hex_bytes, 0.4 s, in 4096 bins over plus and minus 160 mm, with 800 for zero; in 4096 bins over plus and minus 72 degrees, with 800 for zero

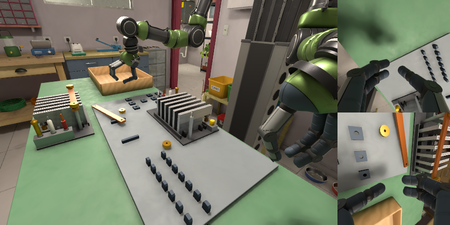R -227 227 718, -46 85 -25, -68 -52 -52, 29, tips 0 -23 129, 12 22 130, -12 23 131. L 204 183 201, 0 100 0, -100 0 2, 16, tips 0 17 146, 12 -17 147, -12 -16 147. Base. Camera 348, 1 47 88, 100 -2 0

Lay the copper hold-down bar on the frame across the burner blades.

87E83189791D73BACFC5B800800800800800800800800800800800800800800800DF9800800800800800800800800800800800800
